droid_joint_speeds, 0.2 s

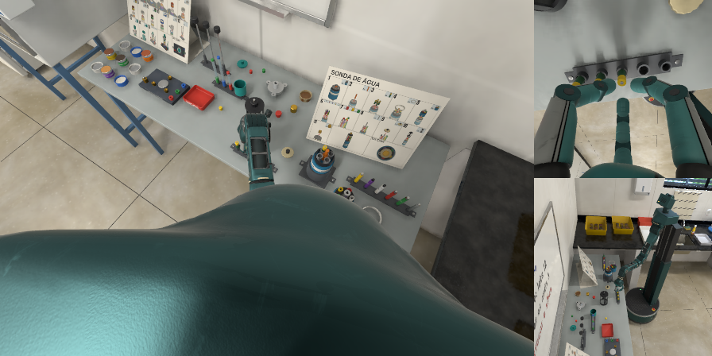R joints -21 20 77 9 -58 166, 527 186 910, 0 0 -100, -84 -54 0, 23, tips 0 -20 152, 18 10 152, -17 10 153. Torso joints 818. Base. Head 15 67. Camera 87 15 1688, 38 10 -92, 25 -97 0

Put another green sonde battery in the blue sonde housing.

[-0.02, 0.02, -0.04, -0.02, 0.03, 0.02, 0.84, 0.000, 0.000, 0.000, 0.000, 0.000, 0.000, 0.000, 0.000, 0.000, 0.000, 0.000, 0.000, 0.00, 0.00, 0.00]
